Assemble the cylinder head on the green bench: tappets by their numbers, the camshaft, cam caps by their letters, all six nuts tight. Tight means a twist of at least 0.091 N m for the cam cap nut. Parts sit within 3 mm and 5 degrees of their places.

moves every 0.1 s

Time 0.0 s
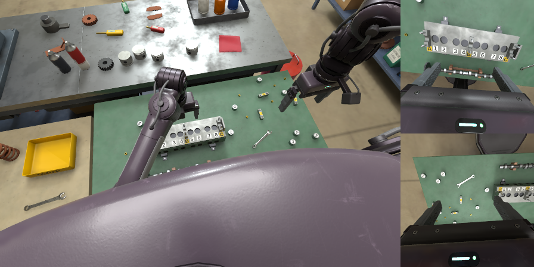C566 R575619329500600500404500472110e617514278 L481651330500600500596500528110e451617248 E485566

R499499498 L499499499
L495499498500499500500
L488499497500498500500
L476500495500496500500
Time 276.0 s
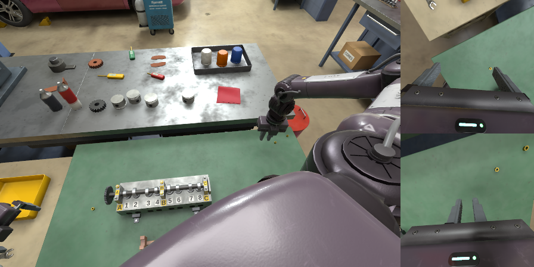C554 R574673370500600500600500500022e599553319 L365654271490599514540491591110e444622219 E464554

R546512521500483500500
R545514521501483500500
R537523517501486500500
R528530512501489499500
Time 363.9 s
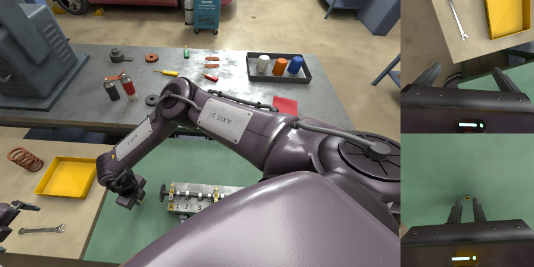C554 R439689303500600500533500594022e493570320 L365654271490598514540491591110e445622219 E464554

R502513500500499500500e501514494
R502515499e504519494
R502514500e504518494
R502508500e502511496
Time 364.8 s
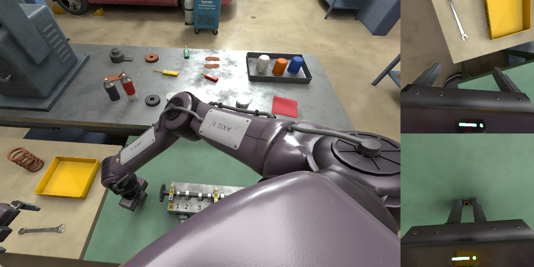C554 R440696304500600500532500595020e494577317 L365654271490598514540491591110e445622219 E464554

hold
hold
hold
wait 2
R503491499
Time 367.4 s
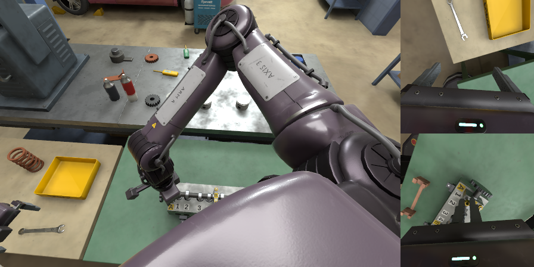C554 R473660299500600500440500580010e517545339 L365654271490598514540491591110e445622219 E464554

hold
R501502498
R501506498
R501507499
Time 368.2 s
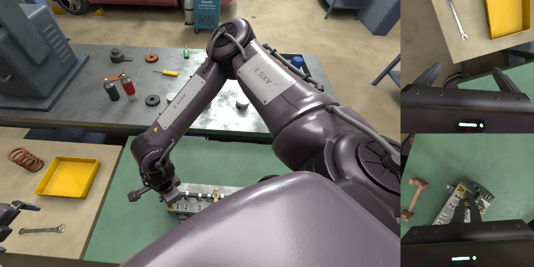C554 R474664299500600500440500580010e518551339 L365654271490598514540491591110e445622219 E464554

hold
hold
R502500499500522500500
R502500499500543500500
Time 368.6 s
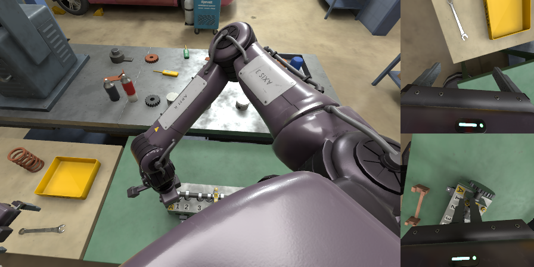C554 R474665299500600500452500588010e519552340 L365654271490598514540491591110e445622219 E464554

R502500499500550500500
R502500499500551500500
R502500499500551500500
R502500499500551500500e506512500
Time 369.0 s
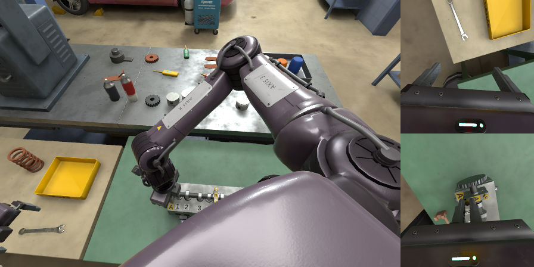C554 R474665299500600500537500593010e523559340 L365654271490598514540491591110e445622218 E464554

R502500499500551500500
R502500498500551500500
R502500498500551500500
R502500498500550500500
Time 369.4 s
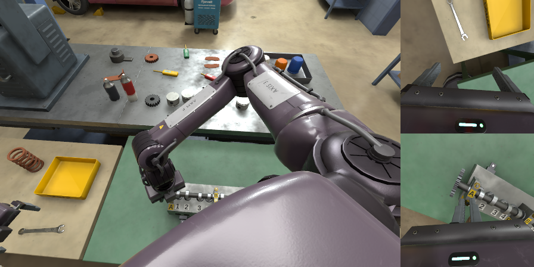C554 R474664299500600500592500540010e527564340 L365654271490598514540491591110e445622218 E464554

R501500498500550500500e504509499
R501500498500551500500
R501499498499551500500
R501499498499551500500e504508499
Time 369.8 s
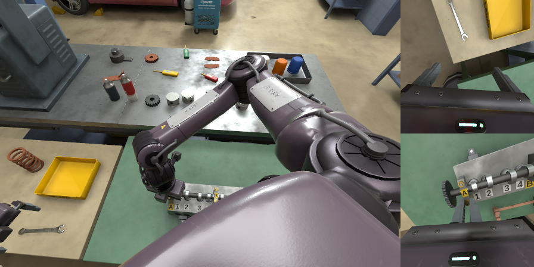C554 R474664300500600500593500464010e529569340 L365654271490599514540491591110e445622218 E464554

R501499498500551500500e498499500
R501499498500550500500
R501499498500550500500e500500500
R501499499500551500500e498498500
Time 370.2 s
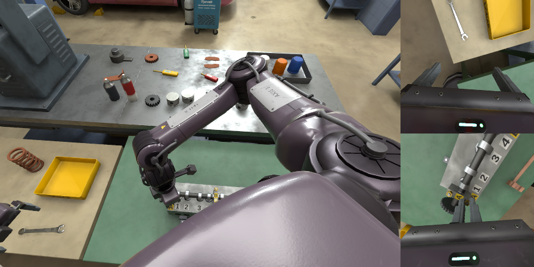C554 R474664299500600500549500413010e529569340 L365654271490598514540491591110e445622218 E464554

R500499499500551500500e500499501
R500499499500551500500e499497501
R500499499500551500500
R500499499500547500510e502505499
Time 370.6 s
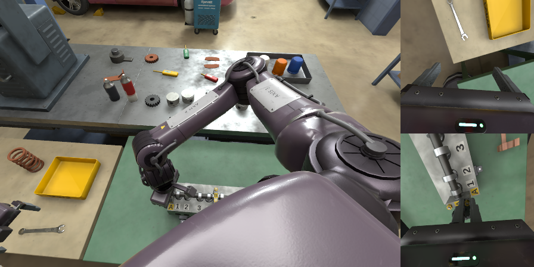C554 R474665299500600500465500406010e529570340 L365654271490598514540491591110e445622219 E464554

R500499500500529500508
R500499500500510500500
hold
hold
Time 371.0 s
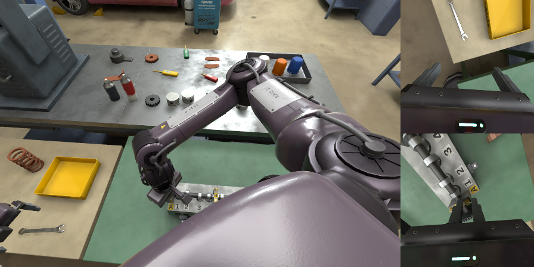C554 R473665300500600500449500414018e529570340 L365654271490598514540491591110e445622219 E464554

hold
R502499499500496500500
R502499499500477500500
R501499499500458501500
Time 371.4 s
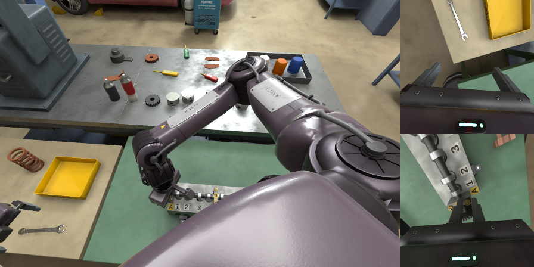C554 R474664300500600500472500404018e529570340 L365654271490598514540491591110e445622219 E464554

R501500499500450501500e495489502
R501500500500448500500
R501499499500448500500
R501499499500448500500e493487501
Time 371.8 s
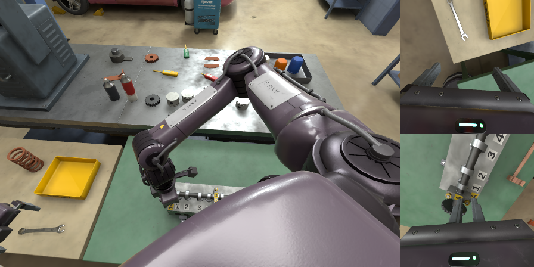C554 R474664300500600500540500408018e527565340 L365654271490598514540491591110e445622219 E464554

R500499499500447500500
R501500499500447500500
R501500500500448500500e492487500
R501499500500448500500
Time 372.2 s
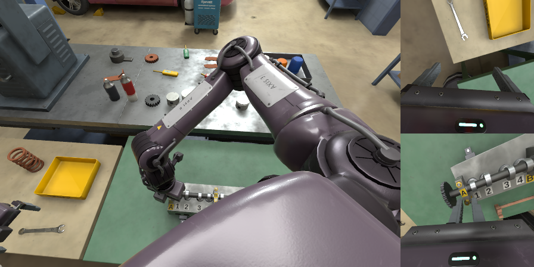C554 R474664300500600500597500475018e523559340 L365654271490598514540491591110e445622219 E464554

R501499500500448500500
R501499499500448501500e492485499
R501499499500448501500
R501499500500448500500
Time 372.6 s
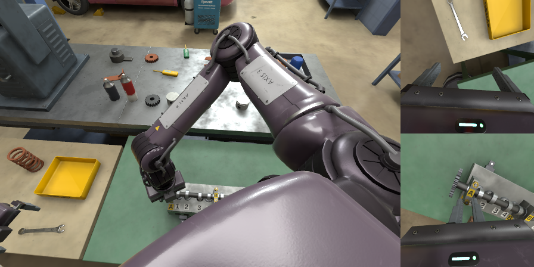C554 R474664300500600500585500553018e520553340 L365654271490598514540491591110e445622219 E464554

R501500499500448500500
R500500500500448500500e496496499
R501499499500448500500
R501499499500448500500e500500501
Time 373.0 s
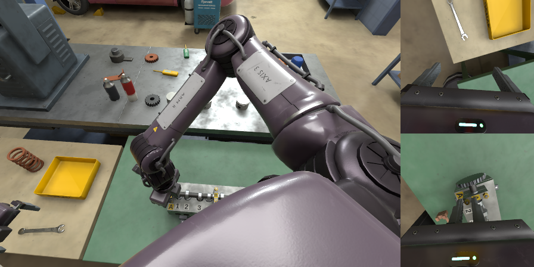C554 R474664300500600500531500595018e517549339 L365654271490598514540491591110e445622219 E464554

R501499500500448500500e505505501
R501500500500448500500e502502501 Le498501500
R501500499500448501500e501500501
R501499499500448500500e500499500
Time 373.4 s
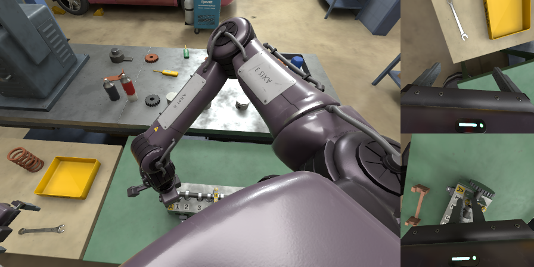C554 R474664300500600500444500583018e518550339 L365654271490598514540491591110e445622219 E464554

R501500500500448500500e500499500
R501500499500448500500e499499500
R501499499500448500500e500500501
R501499500500451500500e500500501
